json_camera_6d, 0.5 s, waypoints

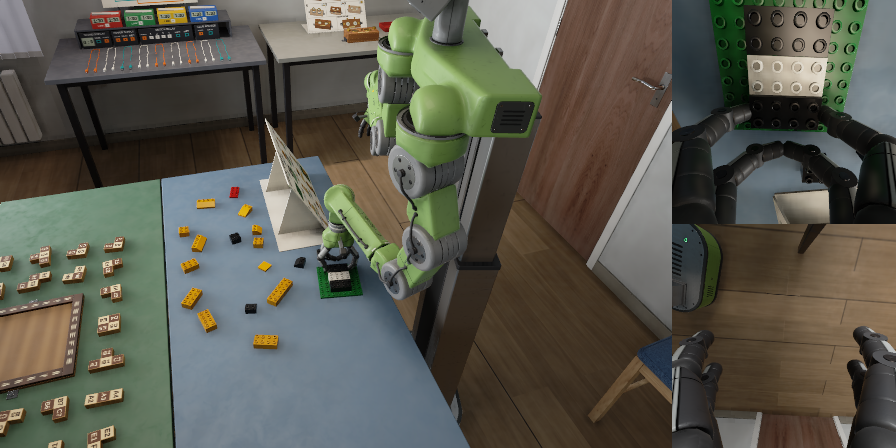R 145 -322 1855, -2 76 65, -39 -60 70, 126, tips 18 -74 147, 18 74 147, -18 74 147, -18 -74 147. L 4 122 1468, -3 76 65, -99 7 -12, 57, tips 18 37 146, 18 -36 146, -18 -6 139, -18 6 139. Base. Camera 1074, 2 -76 -65
{"right": {"position": [0.145, -0.322, 1.855], "rotation": [-0.920, 0.239, -0.312, -0.392, -0.602, 0.695], "gripper": 0.126, "thumb": [0.018, -0.074, 0.147], "index": [0.018, 0.074, 0.147], "middle": [-0.018, 0.074, 0.147], "ring": [-0.018, -0.074, 0.147]}, "left": {"position": [0.004, 0.122, 1.468], "rotation": [0.137, 0.643, -0.754, -0.990, 0.069, -0.121], "gripper": 0.057, "thumb": [0.018, 0.037, 0.146], "index": [0.018, -0.036, 0.146], "middle": [-0.018, -0.006, 0.139], "ring": [-0.018, 0.006, 0.139]}, "base": [0.000, 0.000, 0.000]}

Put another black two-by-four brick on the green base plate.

{"right": {"position": [0.146, -0.322, 1.855], "rotation": [-0.920, 0.240, -0.311, -0.392, -0.602, 0.695], "gripper": 0.126, "thumb": [0.018, -0.074, 0.147], "index": [0.018, 0.074, 0.147], "middle": [-0.018, 0.074, 0.147], "ring": [-0.018, -0.074, 0.147]}, "left": {"position": [0.005, 0.137, 1.478], "rotation": [0.139, 0.670, -0.729, -0.990, 0.073, -0.122], "gripper": 0.042, "thumb": [0.018, 0.006, 0.137], "index": [0.018, 0.007, 0.131], "middle": [-0.018, 0.001, 0.136], "ring": [-0.018, -0.001, 0.136]}, "base": [0.000, 0.000, 0.000]}
